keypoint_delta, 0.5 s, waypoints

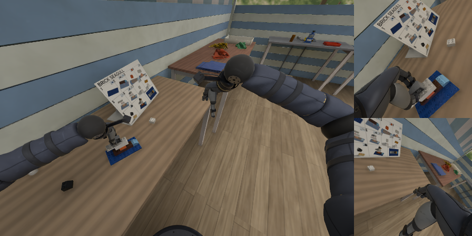R 137 319 433, 0 100 0, -11 0 99, 96, tips 15 -12 123, 21 106 124, 4 106 125, -13 107 122, -28 104 102. L -297 468 362, 0 100 0, 47 0 -88, 11, tips 16 -30 124, 23 -62 125, 6 -52 126, -10 -43 56, -22 -42 51. Base. Camera 561, 0 67 74, 100 0 0

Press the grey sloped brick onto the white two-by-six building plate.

R500500500 L498500498495499510506500490t500489497i500503499m499509495r500500500l500500500 B500500500
